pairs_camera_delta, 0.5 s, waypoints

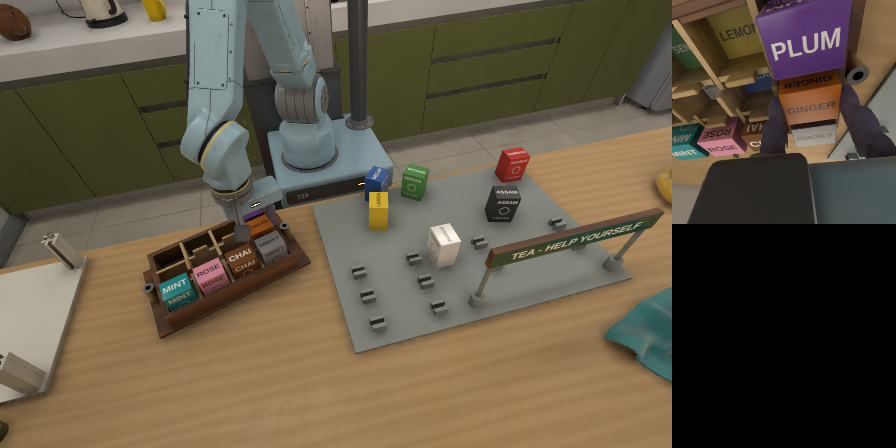R -169 11 659, 6 68 73, 86 -41 32, 46. Base. Camera 555, -6 -69 -72

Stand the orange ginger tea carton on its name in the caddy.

position x=+0 y=+2 z=+2 grip=+15
